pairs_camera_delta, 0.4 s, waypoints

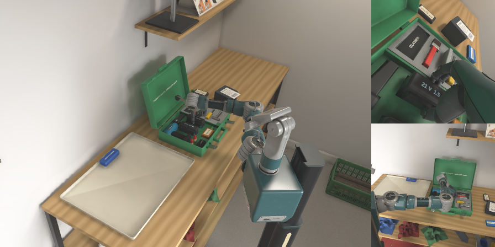R 60 -25 1980, -7 79 61, 47 -52 71, 44, tips 15 15 125, 24 74 125, 7 74 125, -10 42 56, -22 42 50. Base. Camera 1284, 7 -78 -62

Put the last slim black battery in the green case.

position x=+0 y=+0 z=+0 rotation rx=-0.1 ry=+0.0 rz=+0.0 grip=+18 thumb thumb_x=+0 thumb_y=-6 thumb_z=-1 index index_x=+0 index_y=+12 index_z=+0 middle middle_x=+0 middle_y=+13 middle_z=+0 ring ring_x=+0 ring_y=-3 ring_z=+5 little little_x=+0 little_y=-2 little_z=+4 | base forward=+0 left=+0 turn_left=+0.0
